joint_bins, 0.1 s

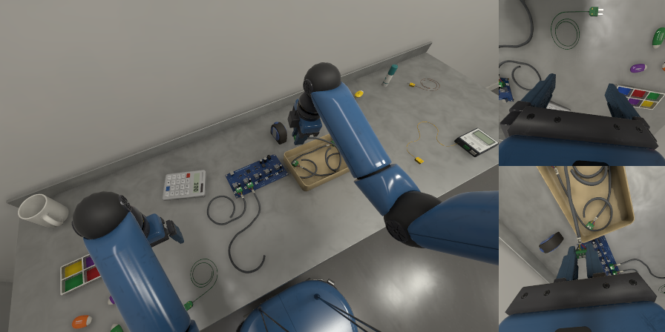R joints -1 18 94 0 -104 -71, 571 -209 999, 15 1 -99, -94 31 -14, 19. L joints 7 5 109 0 -114 -7, 450 262 983, 0 0 -100, 0 100 0, 94. Torso joints 802. Base. Camera 233 93 1532, 50 -20 -84, -44 -90 -5

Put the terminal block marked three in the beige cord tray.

129 129 114 128 134 118 1 128 128 128 128 128 128 255 128 128 128 128
